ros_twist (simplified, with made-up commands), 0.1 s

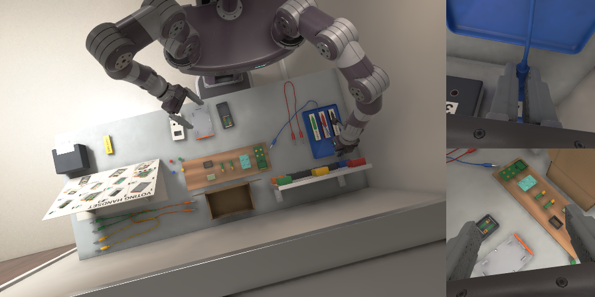R 265 -193 288, 53 57 -63, 82 -52 23, 94. L 509 393 74, 40 1 -92, -5 100 0, 12. Base. Camera 503 -141 1396, -8 3 -100, 19 98 1

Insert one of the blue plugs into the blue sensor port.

right_twist: {linear: {x: -0.008, y: 0.000, z: 0.002}, angular: {x: 0.00, y: 0.00, z: 0.00}}
right_gripper: {position: 0.094}
left_twist: {linear: {x: 0.030, y: 0.004, z: 0.006}, angular: {x: 0.00, y: 0.00, z: 0.00}}
left_gripper: {position: 0.000}
cmd_vel: {linear: {x: 0.000, y: 0.000}, angular: {z: 0.00}}
